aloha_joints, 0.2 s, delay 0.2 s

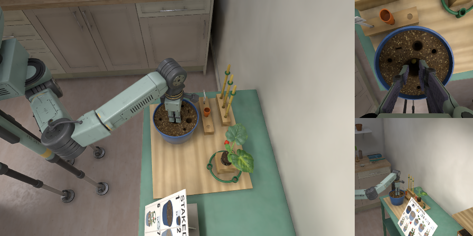R joints 71 107 -81 90 -72 98 44, 712 -211 136, 0 0 -100, -37 -93 0, 24. Torso joints 588. Base. Camera 637 -648 881, 9 49 -87, 97 -25 -4
[1.241, 1.875, -1.419, 1.577, -1.264, 1.713, 0.766, 0.20, 0.588, 0.000, 0.000, 0.000]

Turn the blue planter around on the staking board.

[1.227, 1.928, -1.369, 1.569, -1.243, 1.772, 0.648, 0.20, 0.588, 0.000, 0.000, 0.000]
